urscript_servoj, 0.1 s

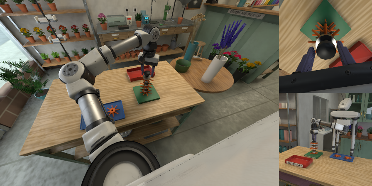R joints -20 103 77 95 75 102 138, 683 -251 198, 0 1 -100, 60 80 1, 52. Torso joints 631. Base. Camera 243 -28 560, 62 -24 -75, -36 -93 0
servoj([-0.3433, 1.8008, 1.3418, 1.6627, 1.3173, 1.7780, 2.4122])
rq_move(134)
set_torso([0.631])
set_base([0.000, 0.000, 0.0000])

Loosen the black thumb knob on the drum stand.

servoj([-0.3438, 1.7978, 1.3382, 1.6646, 1.3211, 1.7808, 2.4586])
